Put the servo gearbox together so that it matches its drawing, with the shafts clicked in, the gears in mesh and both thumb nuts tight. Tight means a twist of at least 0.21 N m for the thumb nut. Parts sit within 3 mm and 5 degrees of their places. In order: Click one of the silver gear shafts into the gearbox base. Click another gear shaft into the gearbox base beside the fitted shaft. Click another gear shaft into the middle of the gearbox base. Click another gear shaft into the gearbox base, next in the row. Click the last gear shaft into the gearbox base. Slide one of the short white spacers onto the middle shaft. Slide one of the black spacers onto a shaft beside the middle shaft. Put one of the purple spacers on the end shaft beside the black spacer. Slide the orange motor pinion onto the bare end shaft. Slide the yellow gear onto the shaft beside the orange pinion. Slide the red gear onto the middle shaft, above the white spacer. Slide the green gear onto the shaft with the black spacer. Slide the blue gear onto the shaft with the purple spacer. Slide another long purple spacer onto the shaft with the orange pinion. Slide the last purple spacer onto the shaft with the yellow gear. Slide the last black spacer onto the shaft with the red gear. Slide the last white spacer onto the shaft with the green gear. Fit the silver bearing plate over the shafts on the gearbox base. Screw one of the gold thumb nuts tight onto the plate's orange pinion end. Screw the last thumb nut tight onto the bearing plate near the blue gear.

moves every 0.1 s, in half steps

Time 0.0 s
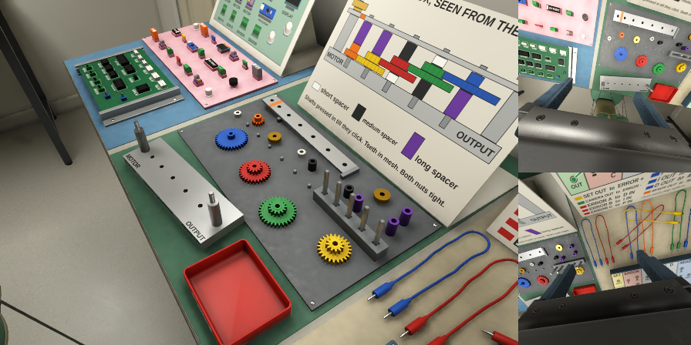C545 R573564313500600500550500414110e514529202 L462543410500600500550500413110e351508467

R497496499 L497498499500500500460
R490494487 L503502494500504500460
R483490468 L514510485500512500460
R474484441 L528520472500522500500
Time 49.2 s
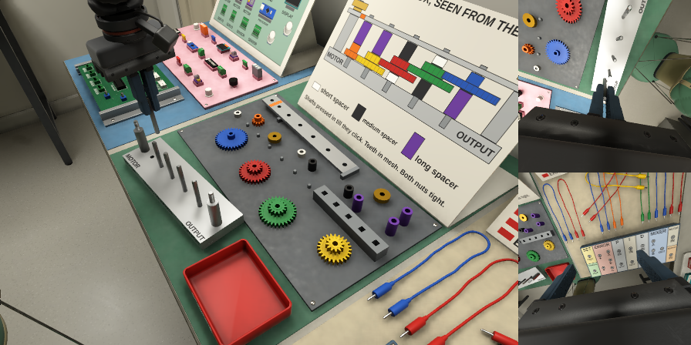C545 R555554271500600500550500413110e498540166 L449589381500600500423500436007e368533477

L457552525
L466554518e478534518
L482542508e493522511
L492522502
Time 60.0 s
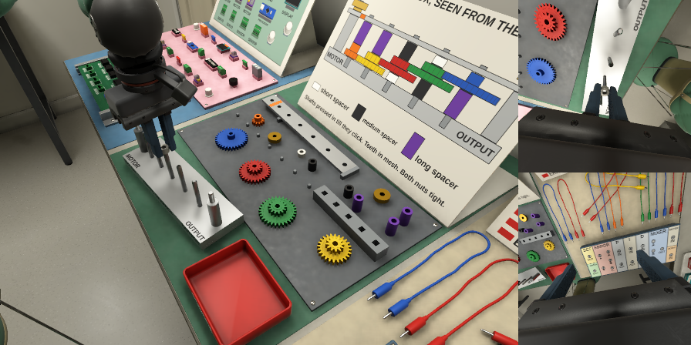C545 R555555271500600500550500413110e498540166 L455603370499600500423500436015e384536473

L497528499
L497538499e514518501
L497548502
L498550501
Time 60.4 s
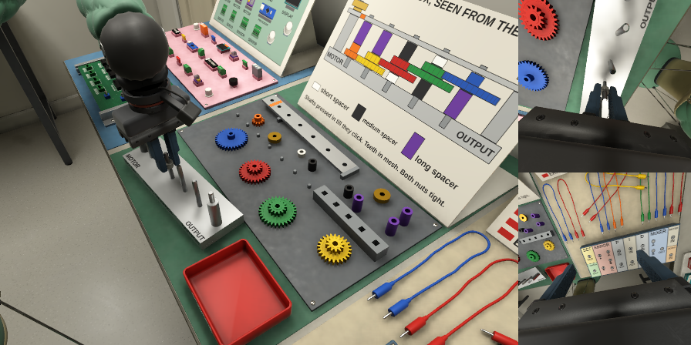C545 R555555271500600500550500413110e498540166 L455612370499600500423500436015e386540474

L496542500
L496528500
L498512501
hold
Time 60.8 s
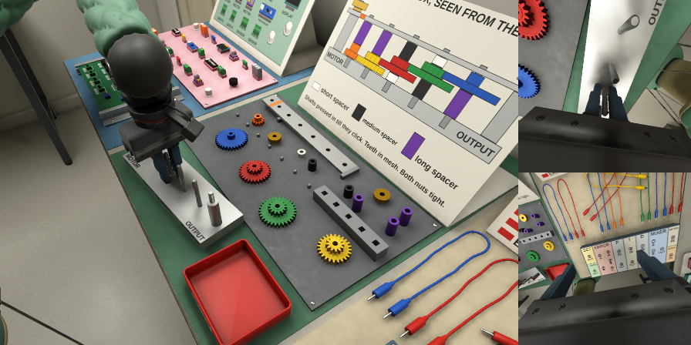C545 R555555271500600500550500413110e498540166 L455618370499600500423500436015e387544474

hold
L497498499499500498513
hold
hold
hold
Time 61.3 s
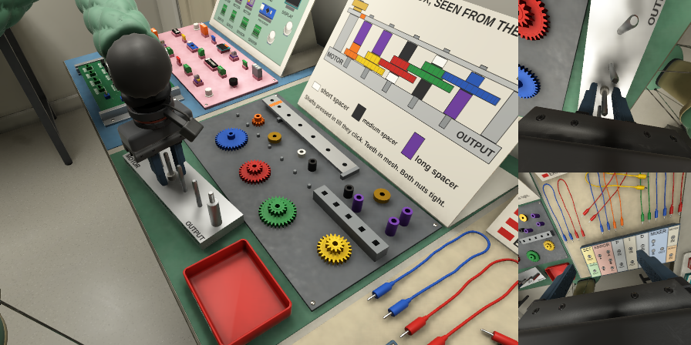C545 R555555271500600500550500413110e498540166 L455618370500600500423500436028e387544474

hold
hold
L497486502
L497468502
L498446501e497474490
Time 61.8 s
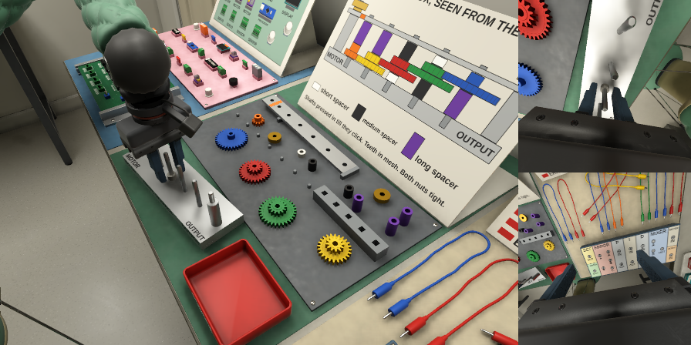C545 R555555271500600500550500413110e498540166 L454615370500600500423500436028e386543474

L498424501e491462489
L505424501
L520448502
L545474506500498500500
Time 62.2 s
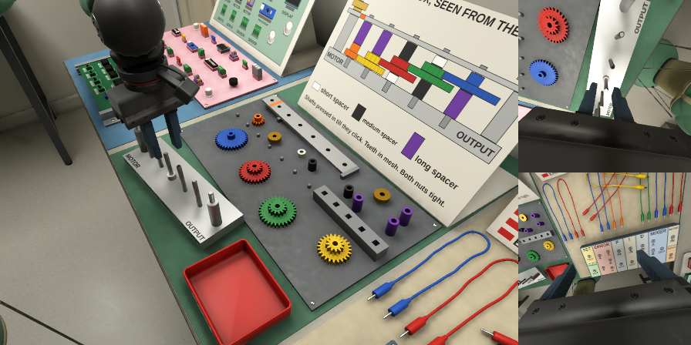C545 R555554271500600500550500413110e498540166 L457601370500600500423500436028e384536473

L573494510
L594508509500496500500e562510475
L599516511500496500500e565512473
L599520511502496499500e567516472
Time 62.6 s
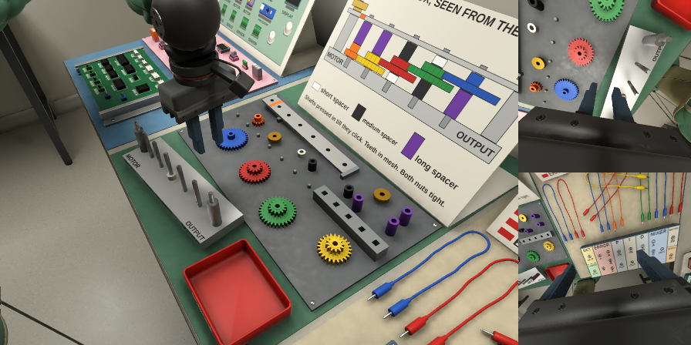C545 R555555271500600500550500414110e498540167 L476602372499600500425499434028e395537468

L598520512501496497500e568520469
L600522513501496497500e568524469
L599522514501496497500e567526467
L599522511499494498500e567526465
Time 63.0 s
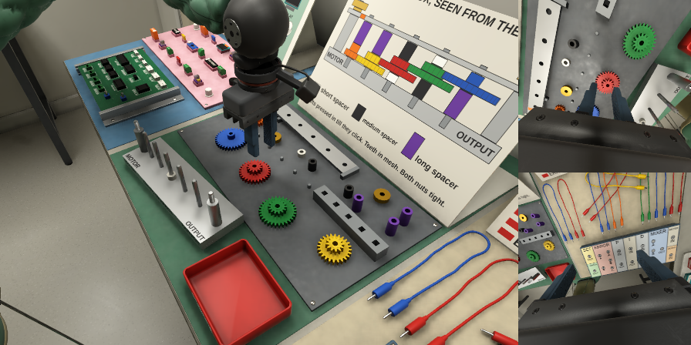C545 R555555271500600500550500414110e498540166 L498607375499600500427500432028e408540462

L599524511e568528462
L585518510501496497500e559526465
L558512508e544520472
L533506504
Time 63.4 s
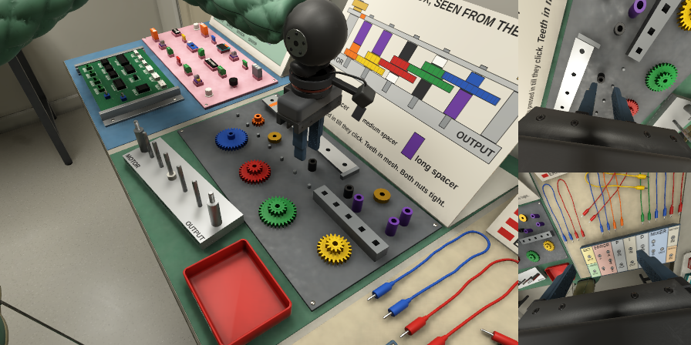C545 R555555271500600500550500414110e498540166 L517612376499600500429499430028e419544456

L511500503
hold
hold
hold
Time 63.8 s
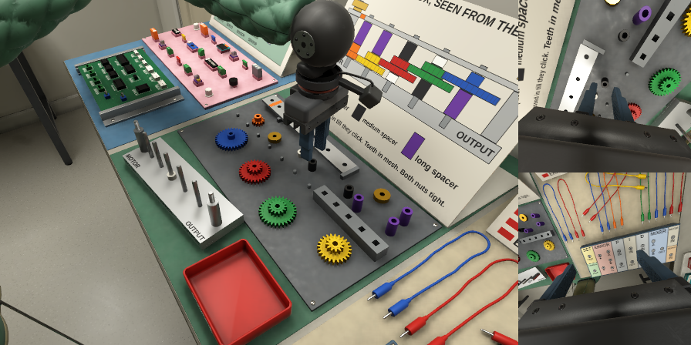C545 R555555271500600500550500413110e498540166 L519612377500600500429500430028e420544455

hold
hold
hold
L498516501
L498534501
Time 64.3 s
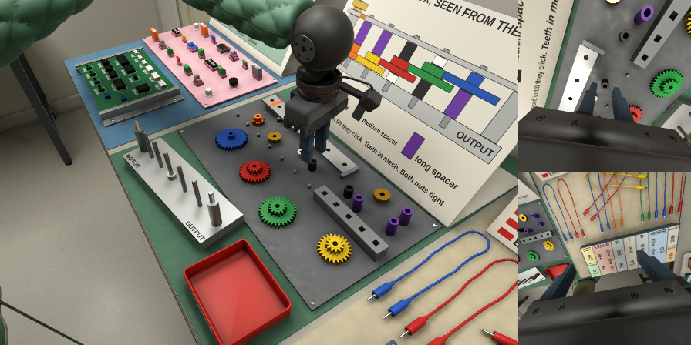C545 R555555271500600500550500413110e498540166 L519615377500600500429500430028e420545455

L497540499
L497534499
L497518499
hold
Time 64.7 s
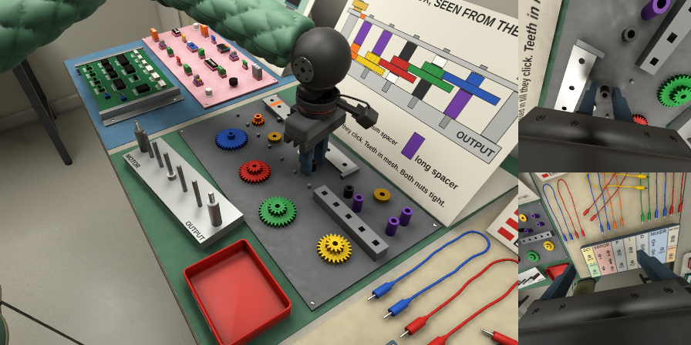C545 R555555271500600500550500413110e498540166 L519622376500600500429500430028e421550456

hold
L498496501500500500472
hold
hold
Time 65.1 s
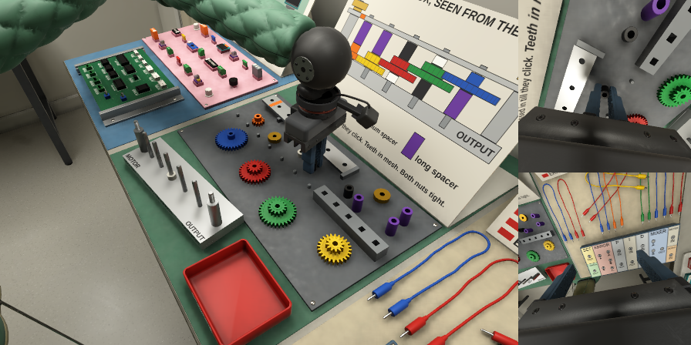C545 R555555271500600500550500413110e498540166 L519621376500600500429500430014e421550456

hold
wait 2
L496480500e508490490
L494462501
L484454496
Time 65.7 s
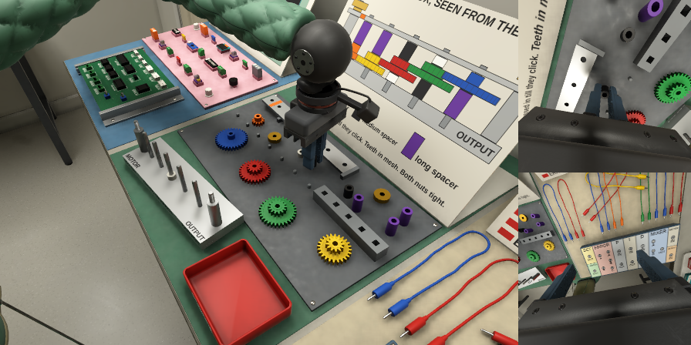C545 R555555271500600500550500414110e498540166 L519618376500600500429500430014e420546455

L467458492
L441464486500502500500
L419468481500504500500e471484517
L410470477500504500500e468482517
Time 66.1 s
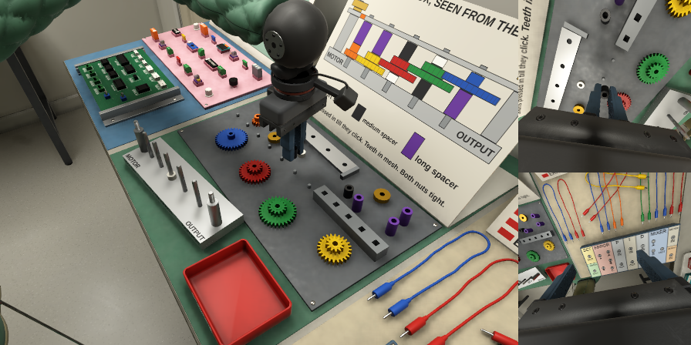C545 R555555272500600500550500414110e498540166 L507610373501600501428501431014e414542459

L407470476499504503500e466484518
L407472476499504503500e468488517
L407472476498504501500e468488517
L404472475498504501500e467486515
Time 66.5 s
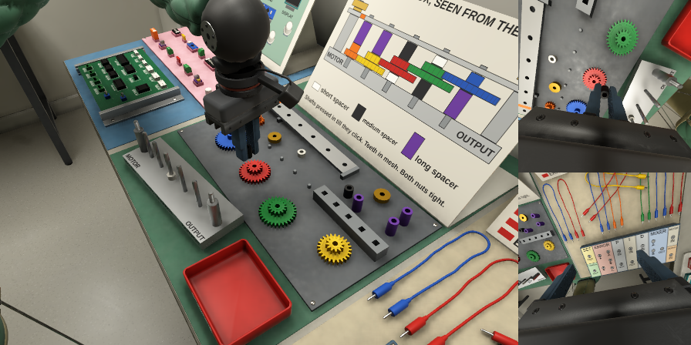C545 R555555271500600500550500413110e498540166 L487604368500600500426500433014e404537463

L404470475500504500500e468486512
L407472476501504502500e470488513
L413472479499504503500e473486509
L432478482
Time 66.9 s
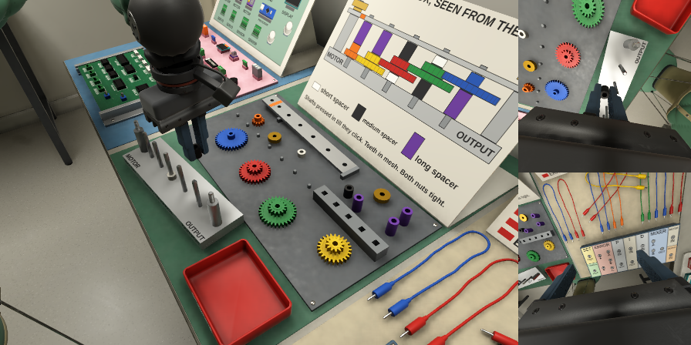C545 R555554271500600500550500413110e498540166 L467598363500600500424501435014e396532466

L454486490500502500500
L476492495
hold
hold
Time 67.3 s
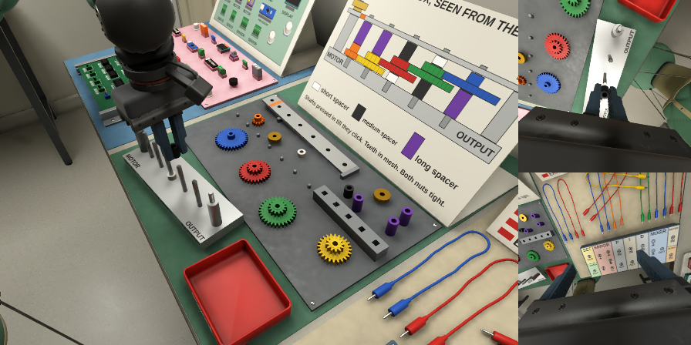C545 R555555271500600500550500413110e498540166 L462597361500600501423501436014e393531467

hold
hold
hold
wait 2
L497514499
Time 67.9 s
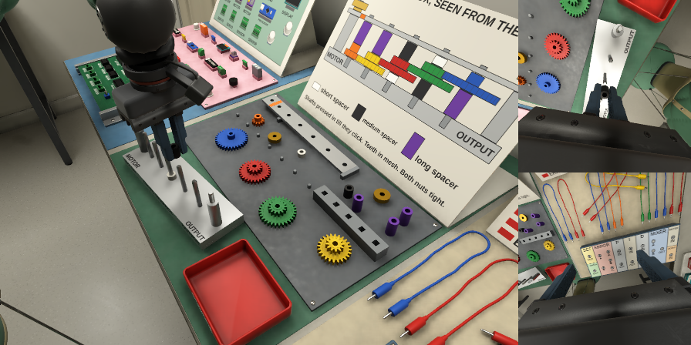C545 R555555271500600500550500414110e498540166 L462597361500600501423501436014e393531467

L497528499
L497528499
L496522500
L496528500
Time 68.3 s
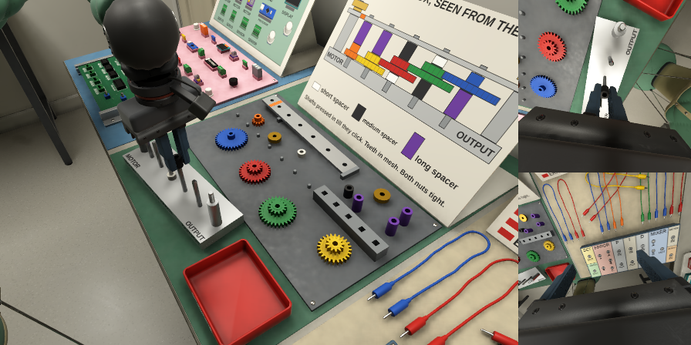C545 R555555271500600500550500413110e498540167 L462603361500600501423500436014e395535467

L498538501e514522501
L498546501e516524500
L498550501e519530500
L497542499e517528501
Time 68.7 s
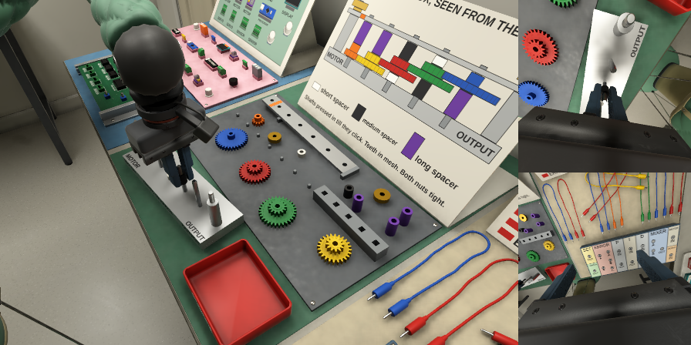C545 R555555271500600500550500413110e498540166 L462613361500600501423500436014e397539468

L496530500e513522502
L497512502
hold
hold
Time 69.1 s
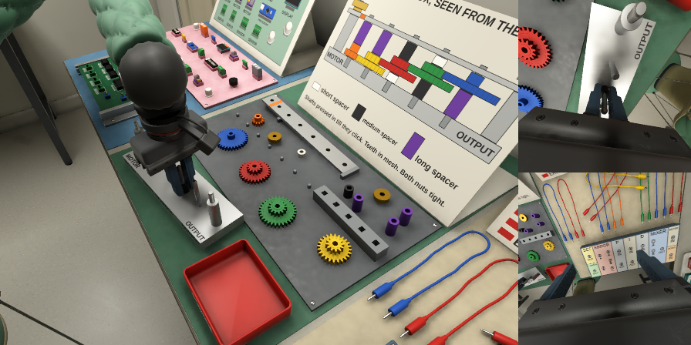C545 R555555271500600500550500413110e498540166 L462617361500600500423501436014e398541468

hold
L497498499500500500514
hold
hold
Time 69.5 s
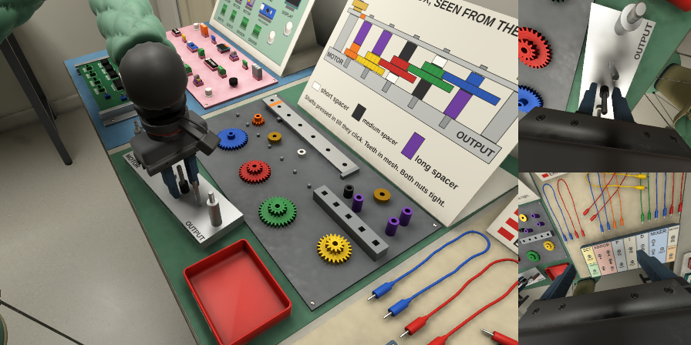C545 R555555271500600500550500413110e498540166 L462617361500600500423500436028e398541468

hold
L497494502
L498480501
L498460501
L497436499
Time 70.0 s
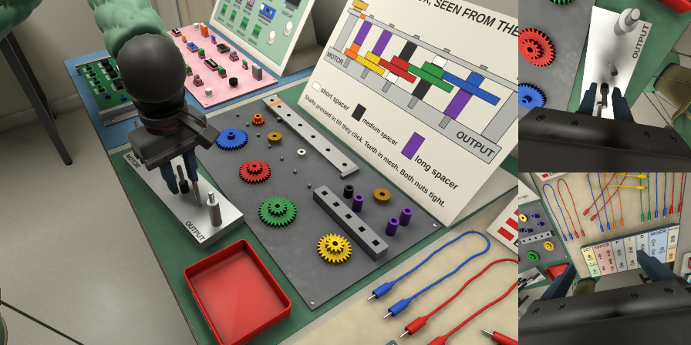C545 R555555271500600500550500413110e498540166 L462613361500600500423500436028e397539468

L499426498e490468492
L510438497500498500500e500472488
L525458495500494500500e516482484
L553482487500486500500e543494475
